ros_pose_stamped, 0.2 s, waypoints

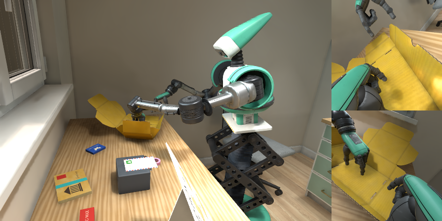R 473 -155 81, 2 34 -94, 98 18 8, 57, tips 15 -2 124, 15 96 126, 6 44 74, -10 40 66, -22 39 59. L 565 28 17, 0 -1 -100, 2 100 -1, 49, tips 15 -3 124, 15 -90 126, 6 -44 74, -10 -41 66, -21 -39 59. Base. Camera 408 1104 495, 2 -95 -31, -100 -3 5
right_pose: {position: {x: 0.4732, y: -0.1551, z: 0.0814}, orientation: {x: -0.625, y: -0.761, z: -0.139, w: 0.102}}
right_gripper: {position: 0.0572}
right_thumb: {thumb_x: 0.0151, thumb_y: -0.0023, thumb_z: 0.1245}
right_index: {index_x: 0.0149, index_y: 0.0958, index_z: 0.1255}
right_middle: {middle_x: 0.0060, middle_y: 0.0439, middle_z: 0.0738}
right_ring: {ring_x: -0.0097, ring_y: 0.0399, ring_z: 0.0660}
right_little: {little_x: -0.0218, little_y: 0.0395, little_z: 0.0593}
left_pose: {position: {x: 0.5647, y: 0.0284, z: 0.0169}, orientation: {x: -0.008, y: -1.000, z: 0.004, w: 0.002}}
left_gripper: {position: 0.0488}
left_thumb: {thumb_x: 0.0150, thumb_y: -0.0030, thumb_z: 0.1245}
left_index: {index_x: 0.0151, index_y: -0.0899, index_z: 0.1262}
left_middle: {middle_x: 0.0062, middle_y: -0.0436, middle_z: 0.0738}
left_ring: {ring_x: -0.0097, ring_y: -0.0406, ring_z: 0.0655}
left_little: {little_x: -0.0211, little_y: -0.0393, little_z: 0.0592}
base: {forward: 0.0000, left: 0.0000, turn_left: 0.000}

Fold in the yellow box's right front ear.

right_pose: {position: {x: 0.4750, y: -0.1552, z: 0.0799}, orientation: {x: -0.626, y: -0.761, z: -0.137, w: 0.106}}
right_gripper: {position: 0.0574}
right_thumb: {thumb_x: 0.0149, thumb_y: -0.0023, thumb_z: 0.1245}
right_index: {index_x: 0.0149, index_y: 0.0961, index_z: 0.1255}
right_middle: {middle_x: 0.0061, middle_y: 0.0439, middle_z: 0.0730}
right_ring: {ring_x: -0.0105, ring_y: 0.0400, ring_z: 0.0659}
right_little: {little_x: -0.0216, little_y: 0.0395, little_z: 0.0593}
left_pose: {position: {x: 0.5642, y: 0.0296, z: 0.0022}, orientation: {x: -0.007, y: -1.000, z: -0.002, w: 0.006}}
left_gripper: {position: 0.0295}
left_thumb: {thumb_x: 0.0160, thumb_y: -0.0234, thumb_z: 0.1240}
left_index: {index_x: 0.0161, index_y: -0.0728, index_z: 0.1261}
left_middle: {middle_x: 0.0062, middle_y: -0.0436, middle_z: 0.0714}
left_ring: {ring_x: -0.0097, ring_y: -0.0406, ring_z: 0.0631}
left_little: {little_x: -0.0206, little_y: -0.0393, little_z: 0.0567}
base: {forward: 0.0001, left: 0.0000, turn_left: 0.000}
